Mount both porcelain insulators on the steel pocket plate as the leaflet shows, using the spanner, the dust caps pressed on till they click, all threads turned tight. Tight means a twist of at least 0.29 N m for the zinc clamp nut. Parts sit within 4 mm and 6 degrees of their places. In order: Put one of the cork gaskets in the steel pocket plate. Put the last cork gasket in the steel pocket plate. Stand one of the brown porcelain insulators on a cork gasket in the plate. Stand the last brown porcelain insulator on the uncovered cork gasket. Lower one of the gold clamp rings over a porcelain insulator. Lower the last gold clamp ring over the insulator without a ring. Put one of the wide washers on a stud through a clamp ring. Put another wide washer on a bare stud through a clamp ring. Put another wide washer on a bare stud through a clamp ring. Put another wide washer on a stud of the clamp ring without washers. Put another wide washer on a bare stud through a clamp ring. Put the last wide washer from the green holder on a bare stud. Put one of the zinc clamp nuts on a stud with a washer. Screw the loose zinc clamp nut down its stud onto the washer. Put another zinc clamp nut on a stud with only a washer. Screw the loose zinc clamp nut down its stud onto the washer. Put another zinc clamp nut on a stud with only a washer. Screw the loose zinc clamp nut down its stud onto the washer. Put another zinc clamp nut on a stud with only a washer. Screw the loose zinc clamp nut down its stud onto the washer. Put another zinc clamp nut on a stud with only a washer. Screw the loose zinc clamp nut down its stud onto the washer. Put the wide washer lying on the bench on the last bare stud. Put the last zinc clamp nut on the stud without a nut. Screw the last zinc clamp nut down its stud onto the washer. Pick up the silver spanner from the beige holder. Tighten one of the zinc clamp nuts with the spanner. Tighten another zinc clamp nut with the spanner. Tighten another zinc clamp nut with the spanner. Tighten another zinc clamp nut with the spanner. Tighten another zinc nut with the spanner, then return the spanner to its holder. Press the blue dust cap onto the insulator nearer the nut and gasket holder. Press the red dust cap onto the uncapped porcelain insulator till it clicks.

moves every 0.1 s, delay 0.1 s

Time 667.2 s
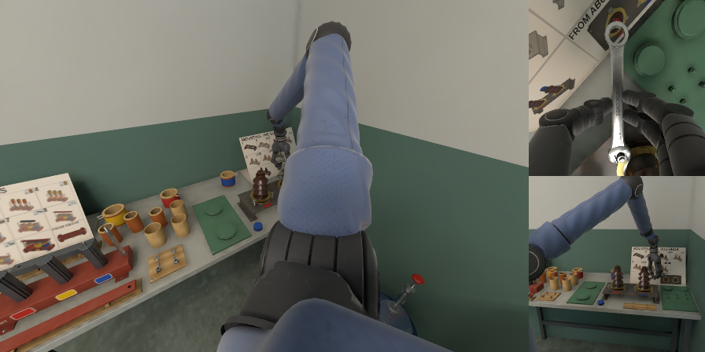C533 R528641492510599497595490470011t500484676i515516677m485519677e545491399 E432532

R502498504
R502498508
R502498512
R502498513
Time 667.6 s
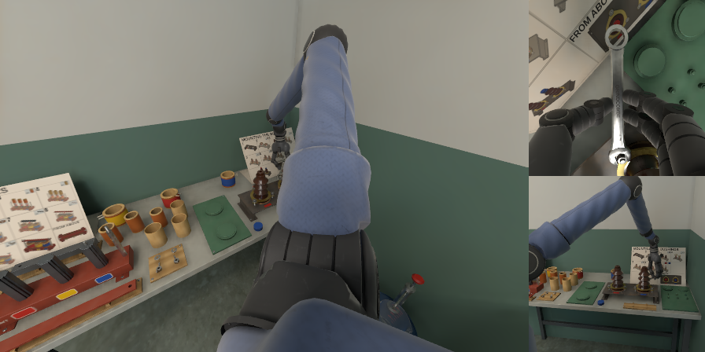C533 R529641496510599497595489470007t500487675i515515677m485518677e543493402 E432532

R501498510m500480492
R501499504t500513493i500487495m500488495
Rt500512494
Rt500491507i500503504m500505505
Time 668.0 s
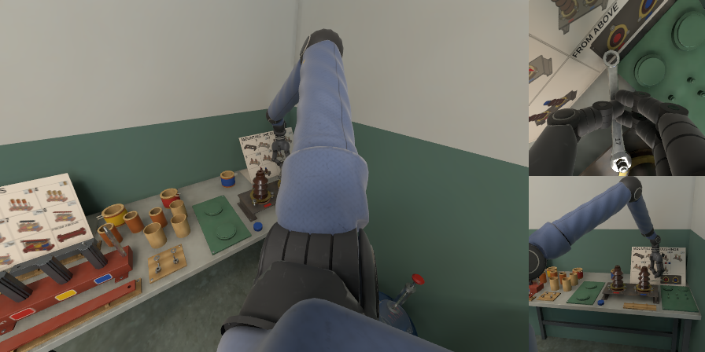C533 R529641497511599497595489470000t500499670i515507674m485508673e542494402 E432532

Rt500492507i500503504m500504505
Rt500494505i500501502m500502503
Rt500493502i500504501m500501501
R500498498499499500500t500486500i500512500m500509500
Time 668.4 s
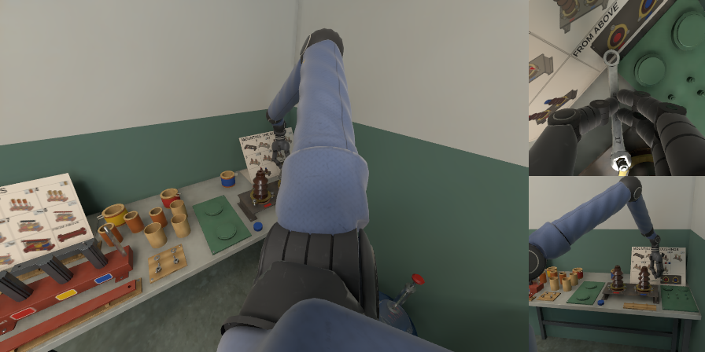C533 R529641498511599497595489470000t500490676i515510678m485512678e542494402 E432532

R500496497497499501500t500483500i500516500m500514500
R499496495493497502500t500487500
R498496494490496502500
R497497494489495502500
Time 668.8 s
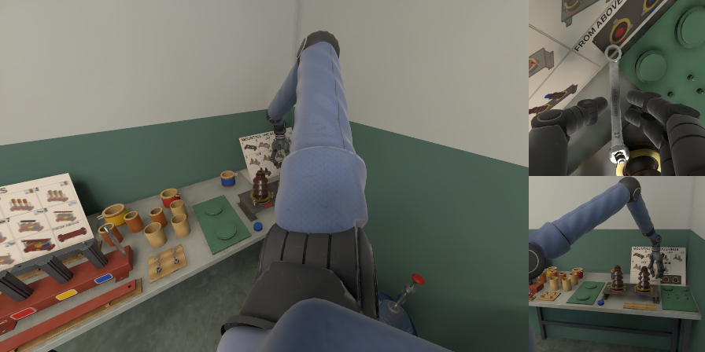C533 R528640496509599486596488476029t500474676i515525678m485525678e537496404 E432532

R497498495489495502500
R498501494491496502500
R499504494
R501506494499500500500
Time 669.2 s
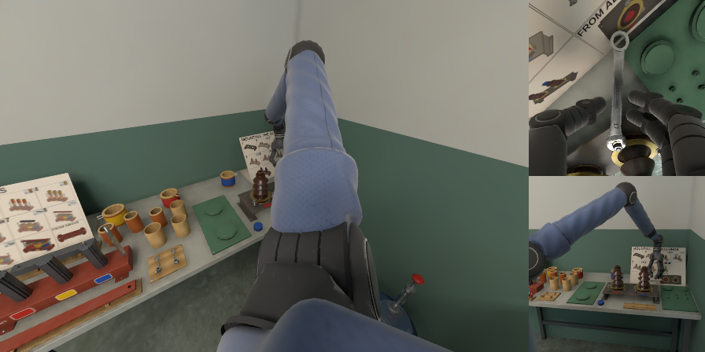C533 R527642494508597476598488481030t500473676i515525678m485525678e531500406 E432532

R501507495
R500508496
R500506497
R501505497
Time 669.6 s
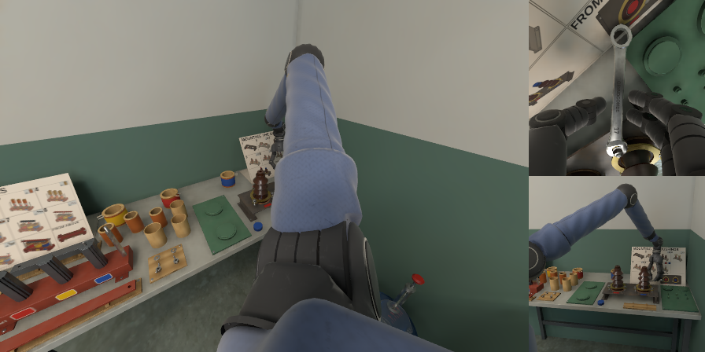C533 R527646492508597476597487481030t500473676i515525678m485526678e531502407 E432532

R501504497
R501503497
R501502497
hold
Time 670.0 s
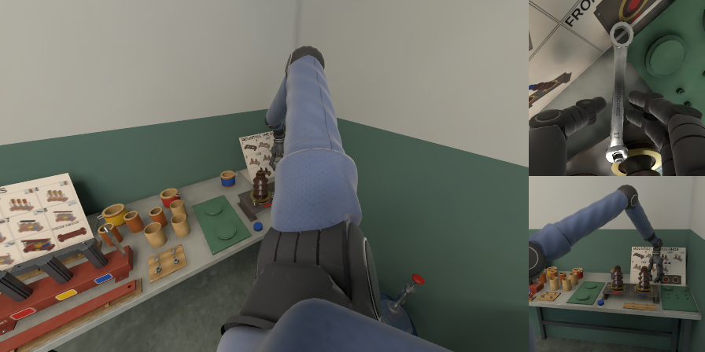C533 R527648492508597476597487481030t500473676i515525678m485526678e532503408 E432532

hold
Rt500501500i500499500m500499500
Rt500505500i500496500m500495500
hold
Rt500505500i500496500m500495500
Rt500505500i500496500m500495500
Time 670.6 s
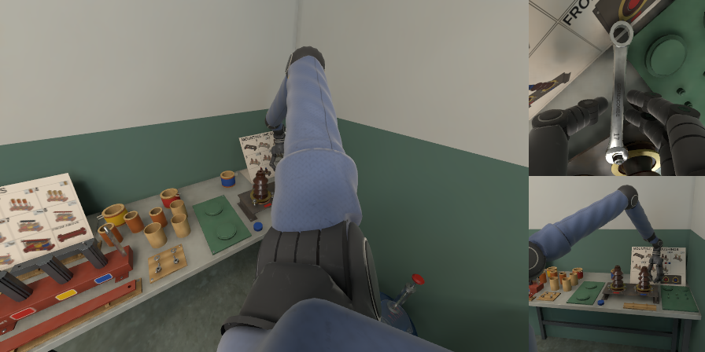C533 R527648492508597476597487481022t500478676i515522678m485521678e532503408 E432532

Rt500505500i500496500m500499500
Rt500505500i500496500m500500499
Rt500499500i500499500m500501500
Rt500503499i500497499m500495499
Rt500509496i500493497m500491497
Rt500515494i500489496m500487496
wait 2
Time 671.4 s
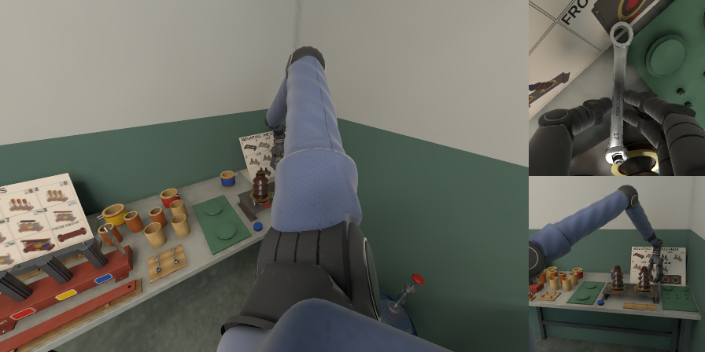C533 R527648492508597476597487481012t500484676i515518677m485519678e532503408 E432532

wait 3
R500496499t500516493i500487495m500486495
R500495499t500524488i500480492m500479492
R500493498t500526487m500478491
R500491498i500480492m500478491
R500488499
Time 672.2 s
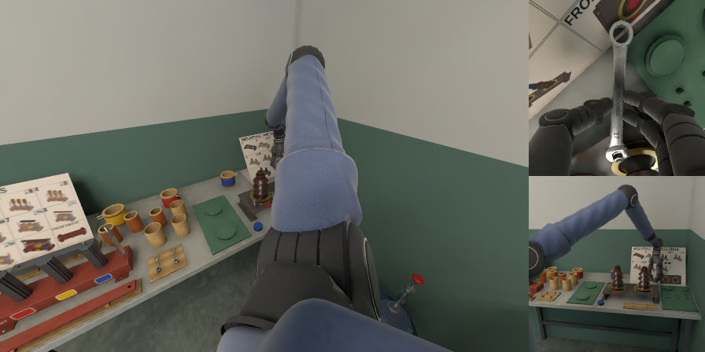C533 R527647492508597476597488481011t500484676i515517677m485518678e532502407 E432532

R501487499
R501485499
R501484500
R501485501504500502500
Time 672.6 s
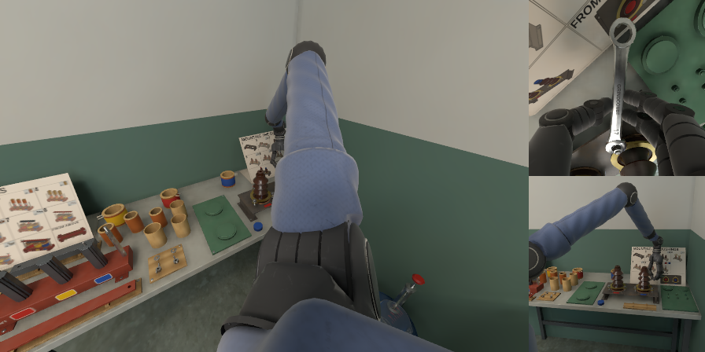C533 R527641493508597476597488481010t500484676i515517677m485515677e531499406 E432532

R502486502509500503500t500526486i500479491m500482492e519487491
R504486501512501504500t500515492i500485494m500487495e522481487
R502486501513501504500e522481485
R501490500510501503500t500491507i500505505m500505505e517490490
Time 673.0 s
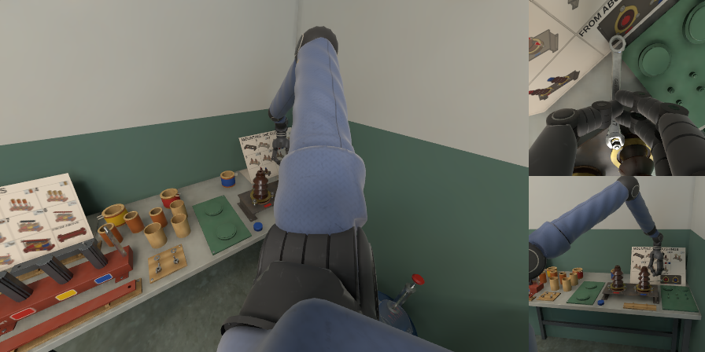C533 R528636494503599490598495479000t500498670i515506674m485506674e541489399 E432532

R500495500t500493506i500503504m500503504
R500498500501500501500t500495505i500501503m500501503
Rt500499501i500499500m500499500
R501498498t500512494i500490496m500490496
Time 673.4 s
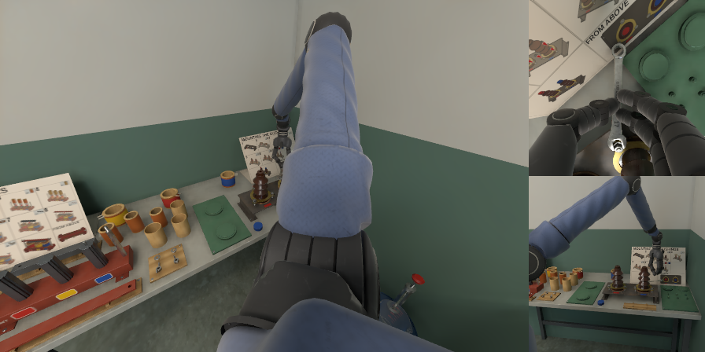C533 R528635495501600496598498478000t500491676i515509678m485509678e544487397 E432532

Rt500522488i500483492m500483492
R500498498499500500500t500515491i500488494m500488494
R500501499497500499500t500498499i500503499m500503499
R499504499494499498500t500481502i500517501m500517501
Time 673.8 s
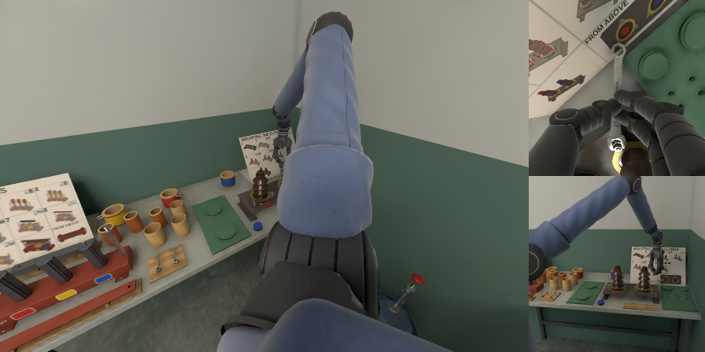C533 R528635495501600494598498478000t500495674i515506676m485506676e542488398 E432532

R498506498490499497500t500478503i500519502m500519502
R498507498489499496500i500517502m500517502
R498508498489499497500i500508501m500508501e471535522
R499508497491499498500e479535520
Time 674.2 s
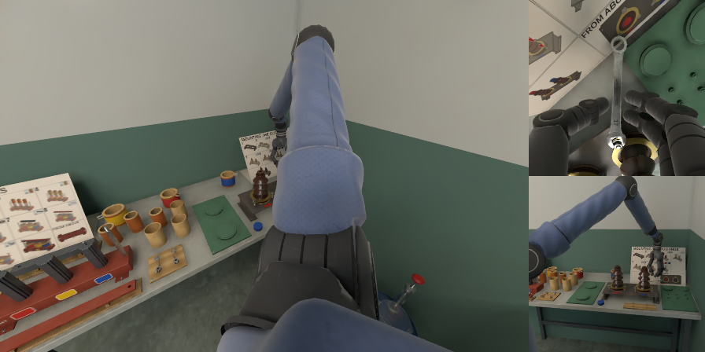C533 R527638494506598481598490481027t500475676i515524678m485524678e531497405 E432532

R501509496495500499500
R501509496498500499500
R501509495
R500509495
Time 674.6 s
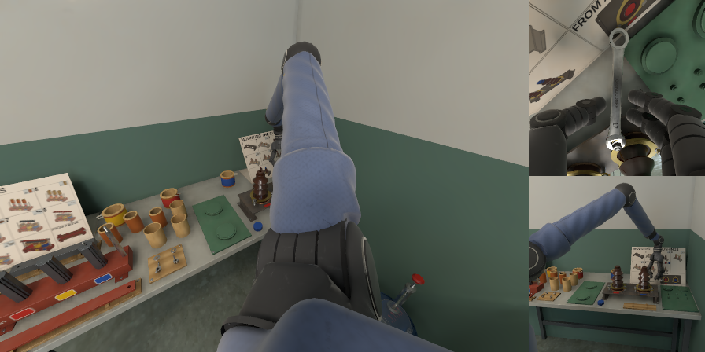C533 R527643493508596474598487482030t500473677i515525678m485525678e528502407 E432532

R500507496
R500505497
R501504497
R501503497
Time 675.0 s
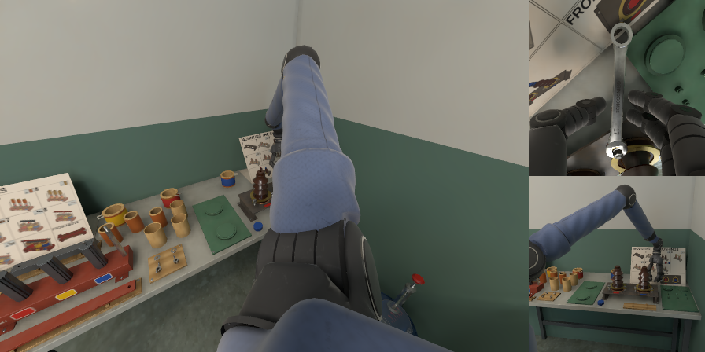C533 R527647492508596474598487482030t500473677i515525678m485525678e529503408 E432532

R501501498
R500500498
hold
hold
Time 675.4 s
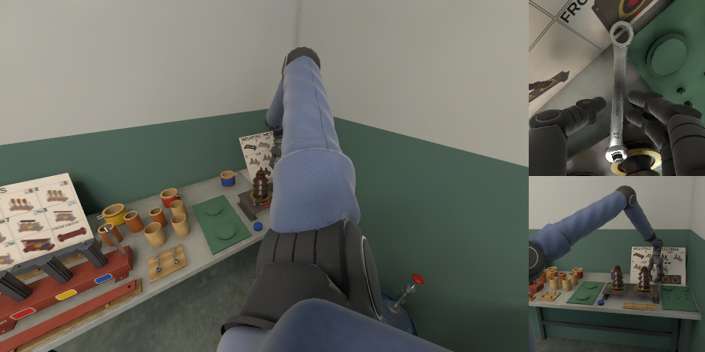C533 R527648492508596474598487482030t500473677i515525678m485525678e529504408 E432532

hold
Rt500505500i500495500m500495500
hold
Rt500505500i500495500m500495500
Rt500505500i500495500m500495500
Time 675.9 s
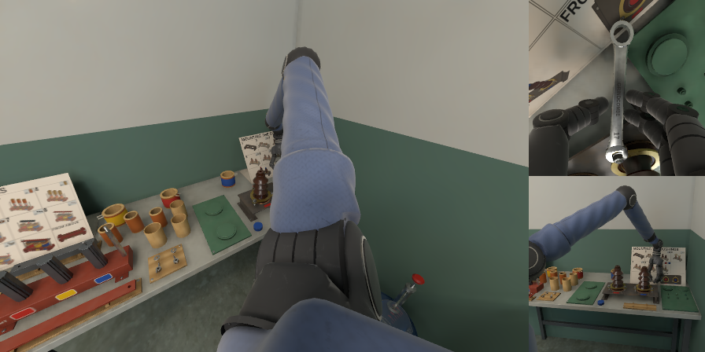C533 R527648492508596474598487482020t500478677i515521678m485521678e529504408 E432532

Rt500505500i500495500m500499500
Rt500505500i500499500m500500499
Rt500505500i500501500m500501500
Rt500504498i500495498m500495498
Rt500509496i500489496m500489497
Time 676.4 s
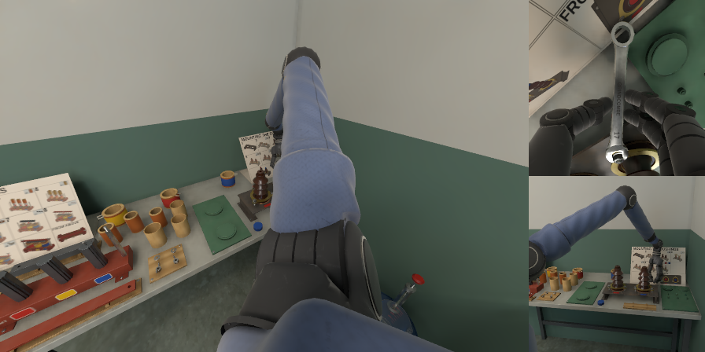C533 R527648492508596474598487482013t500483676i515518678m485519678e529504408 E432532

Rt500513494i500485495m500486496
Ri500487495
Rt500513494i500488496
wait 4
R501496499502500500500
R501494499504500501500
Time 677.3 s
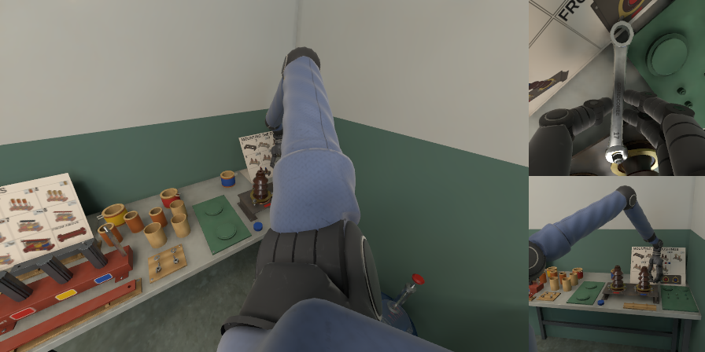C533 R527648492508596475598487482012t500483676i515518678m485518678e530503408 E432532

R500492499506500501500
R501491499508500501500
R501490498508500501500
R501490498508500502500
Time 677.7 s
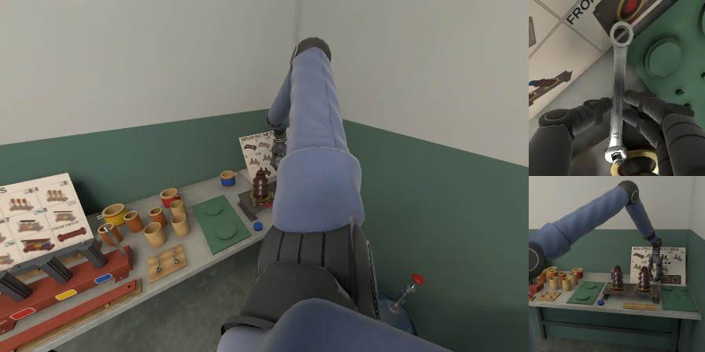C533 R527645492506599486598491481012t500483676i515518678m485518678e537497404 E432532

R501490498509500502500
R501490498509500501500
R500491498507500501500
R499493498505498501500
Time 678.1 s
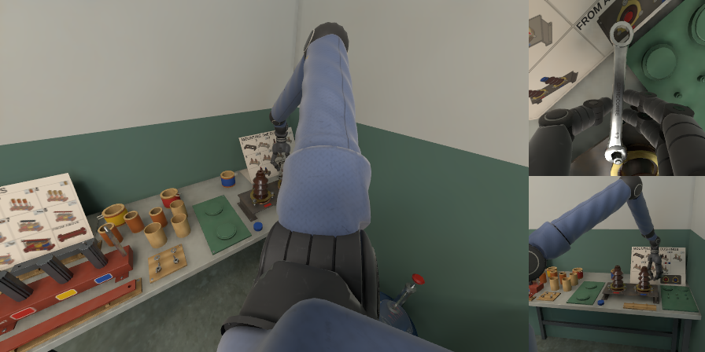C533 R527642492504600498598496481012t500483676i515518678m485518678e545490399 E432532

R497495499503496500500
R496497499501496500500
R496498499500496500500
R497498499500496500500
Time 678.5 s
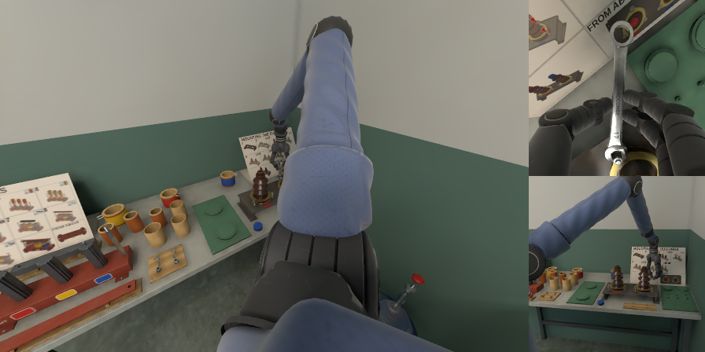C533 R525642492504600500599496487012t500483676i515518678m485518678e544488398 E432532

R497497499500496500500
R497497498500496500500
hold
hold
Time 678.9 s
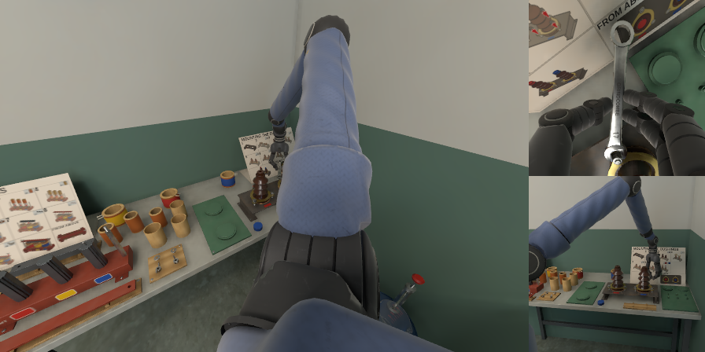C533 R524641492505600500599495491012t500483676i515518678m485518678e543488398 E432532

hold
hold
R500496498500500498500
R500496498499500496500
R500496497499500496500
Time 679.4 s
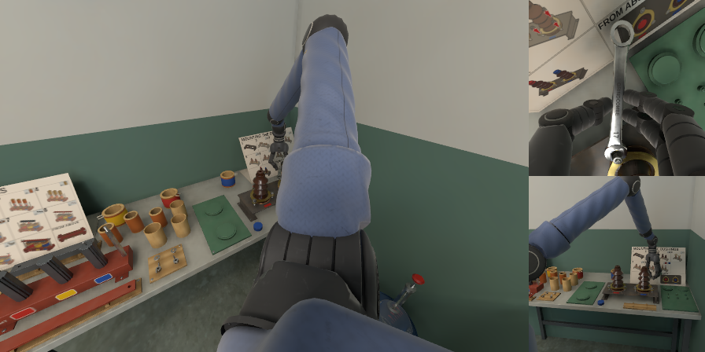C533 R524641492507600499599493491012t500483676i515518678m485518678e540488399 E432532

R500497496
R501498495500500499500
R502498495
R501497495
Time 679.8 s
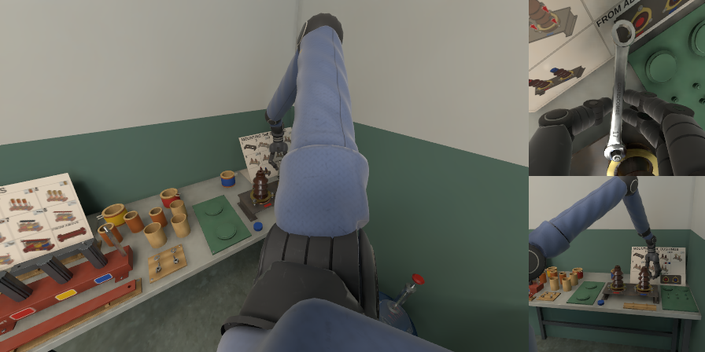C533 R525641491510600499599490491012t500483676i515518678m485518678e538487398 E432532

R500497496
R500498497
hold
hold
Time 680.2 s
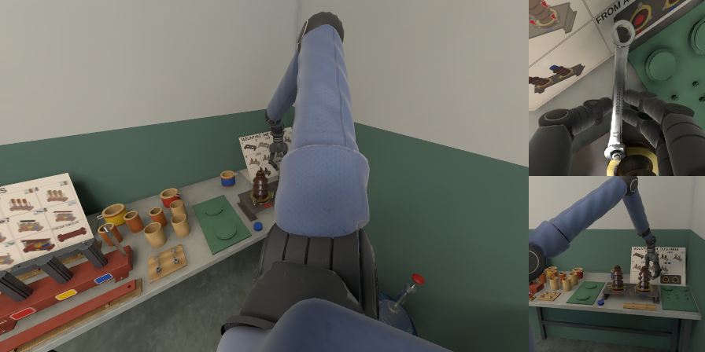C533 R525641490510600499599490491012t500483676i515518678m485518678e539487398 E432532

hold
Rt500520490i500482493m500483493
Rt500526487i500478491m500479491
Ri500477490m500478490
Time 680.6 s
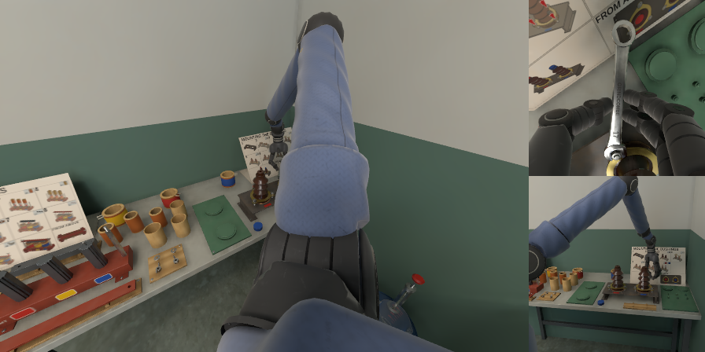C533 R525641490510600499599490491011t500484676i515518678m485518678e539487398 E432532

Rt500526487
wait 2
R501497498500501500500
R503497498500503500500
R505498498500505500500
R506498498500506501500
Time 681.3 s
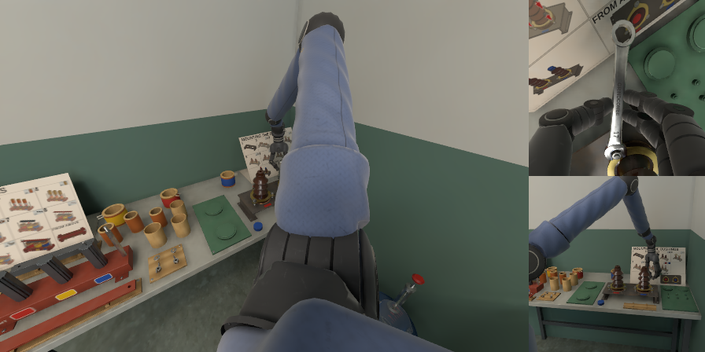C533 R526641490510600499599490486011t500484676i515517678m485518678e540487398 E432532

R506498499500506501500
R506497499500505500500
R506497498500505500500
R506497498500506500500
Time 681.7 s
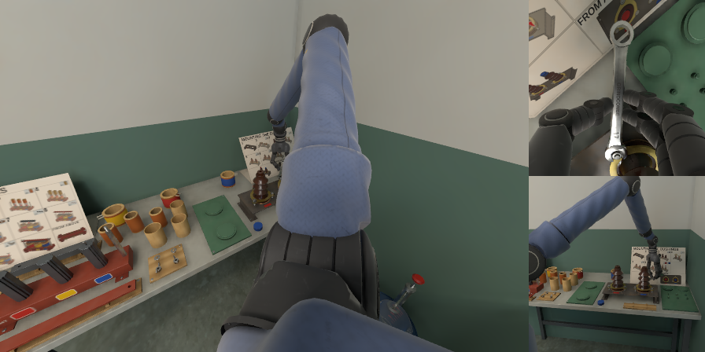C533 R528641490508600498597491478011t500484676i515517678m485518678e543488398 E432532

R507498498500506500500
R507497498500506500500
R507497498500506500500
R507497497500506500500
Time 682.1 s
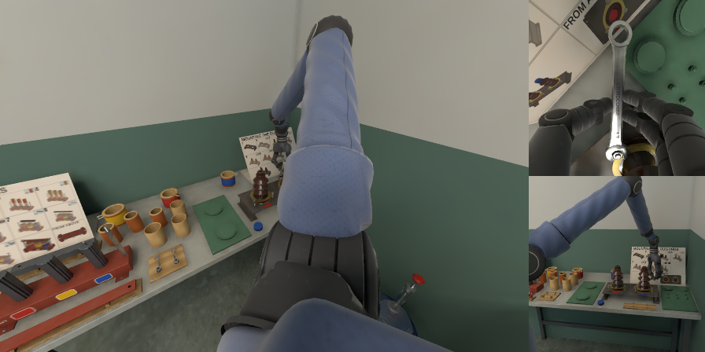C533 R530641490508600497595492470011t500483676i515517678m485518678e546488398 E432532

R499498499500499500500
hold
hold
hold
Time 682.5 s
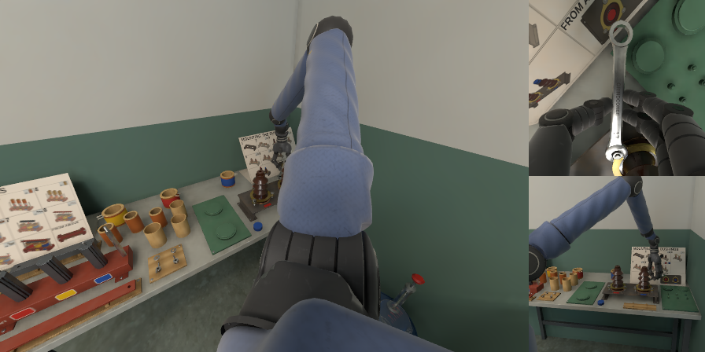C533 R529641490508600497595492471011t500484676i515517678m485518678e545488398 E432532

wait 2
R502497499501503499500
R503497499501504499500
R504497498500504500500
R504498498500504500500
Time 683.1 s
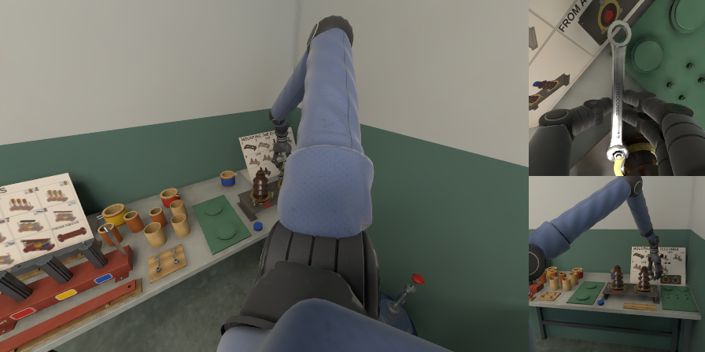C533 R530641490508600497594491467011t500483676i515516678m485518678e546488398 E432532

hold
R502498498500501500500
hold
hold
R500498499500498499500
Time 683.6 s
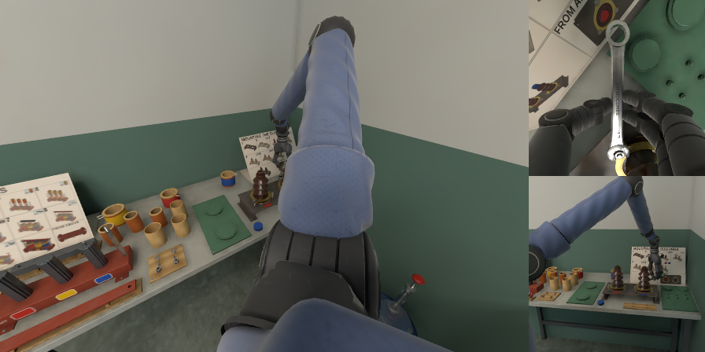C533 R530641490508600497593492465011t500483676i515516678m485518678e546489398 E432532

R498498501499495498500
R497498506499496498500
R496496512501499500500
R492490511503506505500e501505503
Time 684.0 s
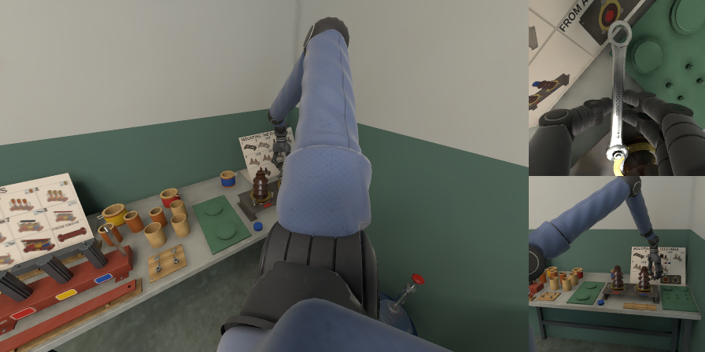C533 R529641492510599496595489470011t500484676i515517678m485518678e542490400 E432532

R484485502504515509500e512497495
R474487479504525507500e520493491
R466492460502531502500
R461496452502521496500
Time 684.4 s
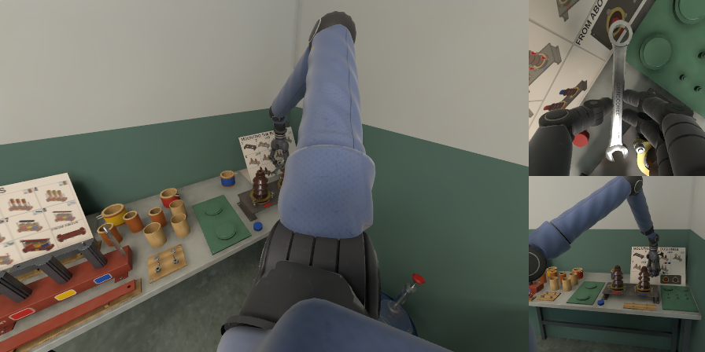C533 R520637488501600500583500444011t500484676i515517678m485518678e549484394 E432532

R460500451501508493500
R470500462500501493500
R481499475500500495500
R492499487
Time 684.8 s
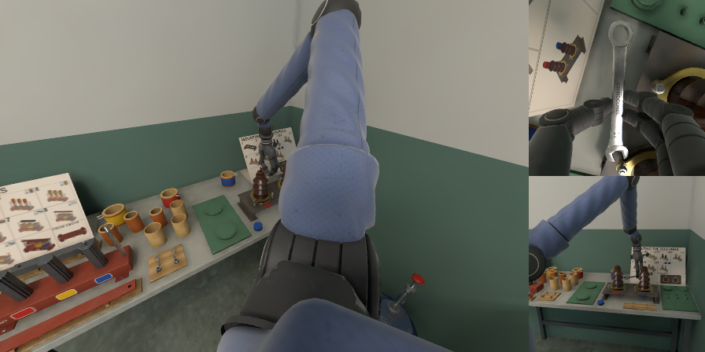C533 R505637470511599503574494433011t500484676i515517678m485518678e543479392 E432532

R499498495
hold
hold
hold
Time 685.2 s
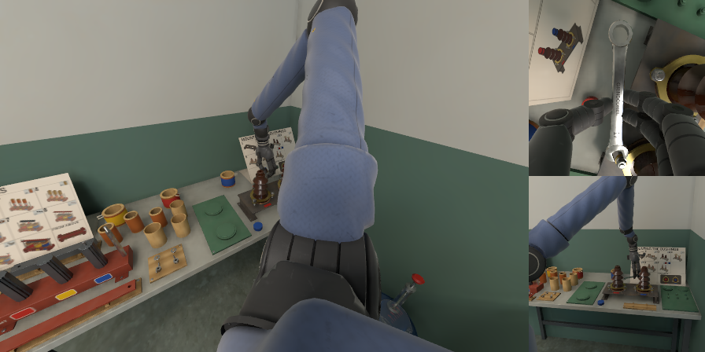C533 R504637468511599502574493433011t500484676i515517678m485518678e543479392 E432532

hold
R497498501500496500500
R492498503500491500500
R487498503500486500500
